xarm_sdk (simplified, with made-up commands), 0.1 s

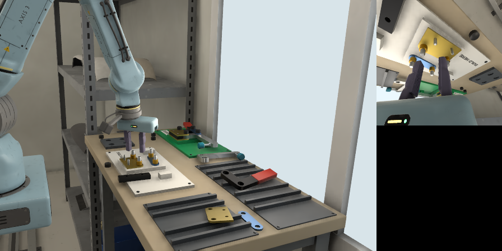R 403 2 62, 7 9 -99, -75 66 0, 30. Base. Camera 160 -897 352, 41 88 -24, 91 -42 3
arm.set_servo_cartesian([403.4, 1.9, 62.3, 179.7, 6.4, -131.3])
arm.set_gripper_position(349)
base.move(0.0, 0.0, 0.0)

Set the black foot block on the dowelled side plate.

arm.set_servo_cartesian([398.0, -31.3, 60.5, 179.8, 3.9, -150.8])
base.move(0.0, 0.2, 0.0)
